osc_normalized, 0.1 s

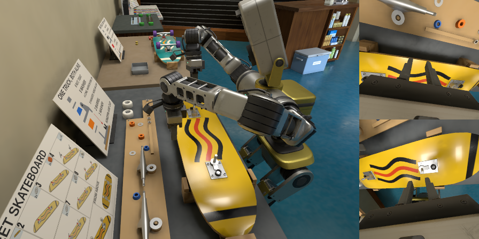R 305 -134 208, 0 26 -97, -1 -97 -26, 31. L 433 88 143, -1 -12 -99, -1 -99 12, 33. Base. Camera 518 749 645, -14 -82 -56, -99 17 -1

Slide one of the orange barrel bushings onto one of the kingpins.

[0.000, 0.000, 0.000, 0.000, 0.000, 0.000, 0.44, 0.106, -0.116, -0.027, 0.034, -0.001, 0.007, 0.40, 0.000, 0.000, 0.000]
